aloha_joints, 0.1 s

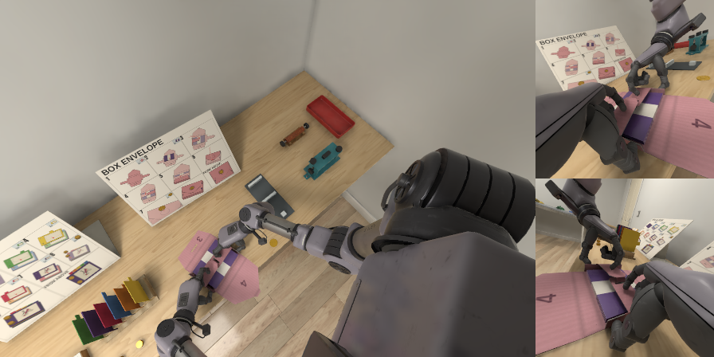R joints -3 -4 71 58 -54 -68, 359 -56 818, -6 43 -90, 73 64 25, 37, tips 16 11 115, 24 82 116, 5 43 74, -11 40 66, -27 38 59. L joints 0 -3 70 57 -60 -68, 364 66 826, -13 -41 -90, -66 71 -23, 37, tips 15 -11 114, 24 -82 116, 5 -43 74, -11 -40 66, -27 -38 59. Torso joints 760. Base. Camera 188 -50 1768, 18 -33 -93, -87 -49 0
[-0.001, -0.052, 1.216, 0.990, -1.054, -1.193, 0.38, 0.015, -0.011, 0.114, 0.024, -0.082, 0.116, 0.005, -0.043, 0.074, -0.011, -0.040, 0.066, -0.027, -0.038, 0.059, -0.057, -0.078, 1.241, 1.007, -0.937, -1.194, 0.38, 0.016, 0.011, 0.115, 0.024, 0.082, 0.116, 0.005, 0.043, 0.074, -0.011, 0.040, 0.066, -0.027, 0.038, 0.059, 0.760, 0.000, 0.000, 0.000]

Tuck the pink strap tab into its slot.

[0.014, -0.057, 1.199, 0.970, -1.066, -1.162, 0.38, 0.016, -0.012, 0.115, 0.024, -0.082, 0.116, 0.005, -0.043, 0.074, -0.011, -0.040, 0.066, -0.027, -0.038, 0.059, -0.057, -0.078, 1.241, 1.006, -0.936, -1.192, 0.38, 0.016, 0.012, 0.114, 0.024, 0.082, 0.116, 0.005, 0.043, 0.073, -0.011, 0.040, 0.066, -0.027, 0.037, 0.059, 0.760, 0.000, 0.000, 0.000]
